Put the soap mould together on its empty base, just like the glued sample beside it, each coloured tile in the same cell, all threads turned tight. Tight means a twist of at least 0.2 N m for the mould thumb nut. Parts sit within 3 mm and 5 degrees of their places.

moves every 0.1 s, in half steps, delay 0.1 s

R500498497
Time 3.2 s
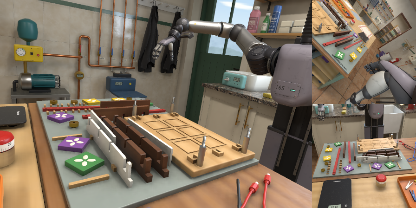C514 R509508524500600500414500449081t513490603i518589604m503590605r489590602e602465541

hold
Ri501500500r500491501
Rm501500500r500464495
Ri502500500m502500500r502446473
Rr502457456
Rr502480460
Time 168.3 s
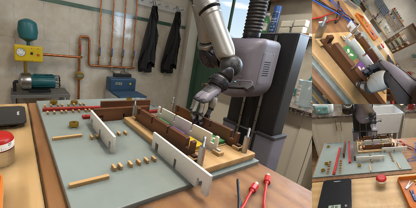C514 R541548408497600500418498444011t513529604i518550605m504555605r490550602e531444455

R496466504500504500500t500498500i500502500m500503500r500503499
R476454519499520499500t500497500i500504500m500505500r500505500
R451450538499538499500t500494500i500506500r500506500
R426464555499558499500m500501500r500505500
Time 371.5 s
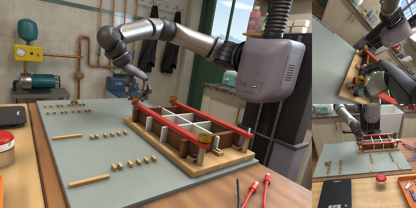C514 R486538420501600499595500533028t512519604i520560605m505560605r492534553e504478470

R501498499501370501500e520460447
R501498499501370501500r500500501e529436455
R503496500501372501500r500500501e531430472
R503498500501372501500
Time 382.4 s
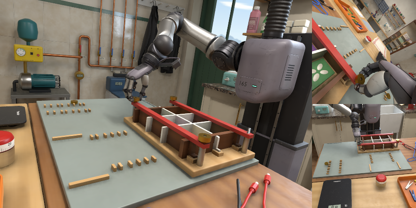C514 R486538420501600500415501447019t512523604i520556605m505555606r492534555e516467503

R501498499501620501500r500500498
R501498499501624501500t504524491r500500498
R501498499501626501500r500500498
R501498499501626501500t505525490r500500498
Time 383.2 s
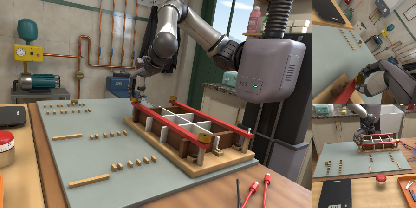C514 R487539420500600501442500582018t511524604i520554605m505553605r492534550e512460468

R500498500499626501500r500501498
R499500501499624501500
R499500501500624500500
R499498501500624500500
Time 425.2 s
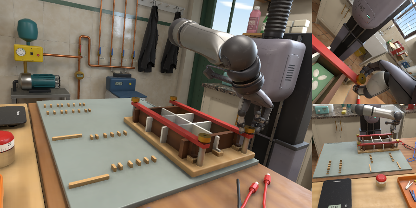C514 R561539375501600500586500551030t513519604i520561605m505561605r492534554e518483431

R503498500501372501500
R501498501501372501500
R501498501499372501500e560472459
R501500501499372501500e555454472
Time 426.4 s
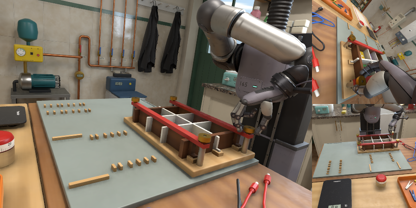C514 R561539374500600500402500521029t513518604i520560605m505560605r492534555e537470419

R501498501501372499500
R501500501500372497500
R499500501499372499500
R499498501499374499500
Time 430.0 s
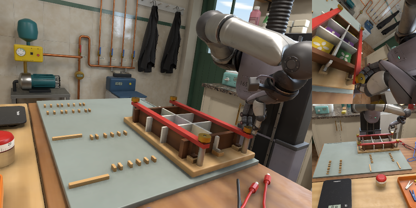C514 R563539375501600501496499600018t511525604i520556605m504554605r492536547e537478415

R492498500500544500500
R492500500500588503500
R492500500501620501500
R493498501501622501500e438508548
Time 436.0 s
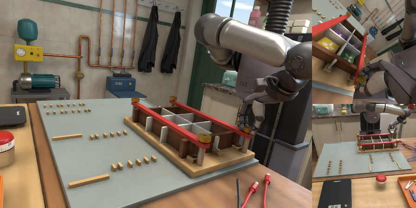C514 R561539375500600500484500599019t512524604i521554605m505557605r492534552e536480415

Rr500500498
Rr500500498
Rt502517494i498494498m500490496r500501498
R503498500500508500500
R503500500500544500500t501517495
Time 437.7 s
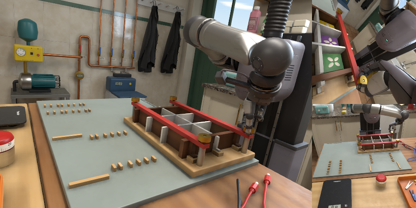C514 R560539375500600501546499589016t508526604i520551604m507558606r492536547e529481420

hold
R507498496500504500500
R507498496500524500500
R509498498500542500500
R509498498500538500500
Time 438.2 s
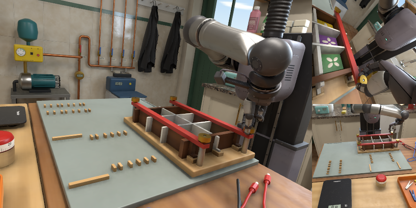C514 R561539375500600501550499587016t510526603i521551604m506558606r492536547e529481420

hold
Rt511522492m498482493
hold
hold
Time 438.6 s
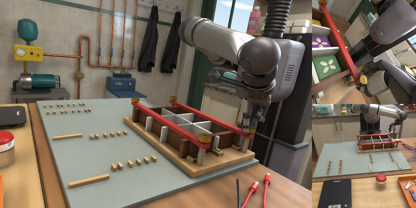C514 R561539375500600501563499578016t510526603i521551604m506558606r492536547e526481422

R509496495t506512497i499496499m499490497
R507492496t499500500i500500501m501500500
R507476496499502501500t500499500i500502500m501501500
R507460496t500498500i500502500m500503500
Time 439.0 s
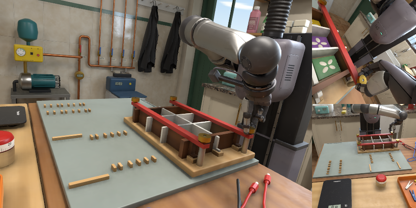C514 R561539375500600501563499578019t509524604i521553605m506560607r492536547e526481422

R506446497t500497499i500502499m500503499
R501436499t501491500i500507500m500507499r500499502
R500428500t502483500i500517501m500513499r500499504
R500420500t502477501i499524501m499520500r500498505
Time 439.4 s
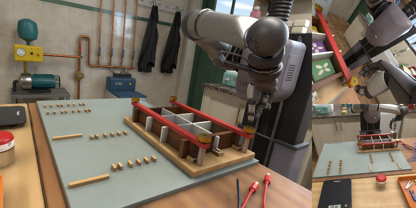C514 R561529375500600501564500577030t510519604i521558604m506565606r492535548e527477423

R501416501t502475500i499524501m499522500r500499505
R503414500t501481499i499516500r500499504
R501420501t501490498i499509498m500508499r500500503
R503430500i499504498
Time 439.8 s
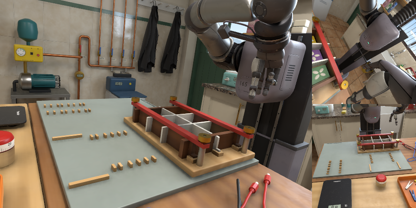C514 R561514375500600500564500577081t512492604i520585606m505588606r492534554e529471424

R501456501i500503499
hold
Ri500501500
hold
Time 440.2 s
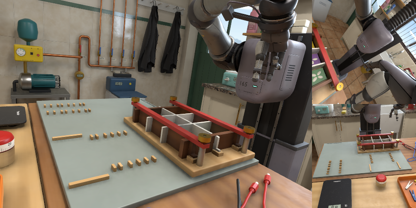C514 R562507375500600501564500577081t512490603i520589604m505590605r492534555e530467425

hold
hold
hold
hold
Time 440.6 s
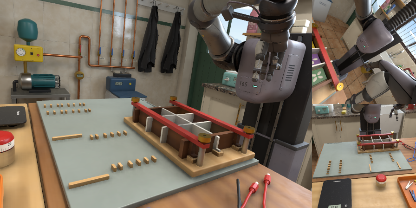C514 R561507375500600501564500577081t512490603i520589604m505590605r492534555e530467425

hold
hold
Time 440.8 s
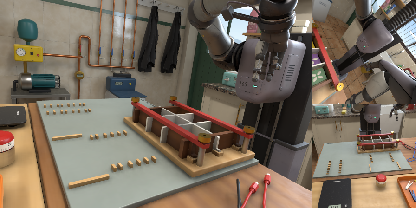C514 R561507375500600501564500577081t512490603i520589604m505590605r492534555e530467425

hold
hold
hold
hold
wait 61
done
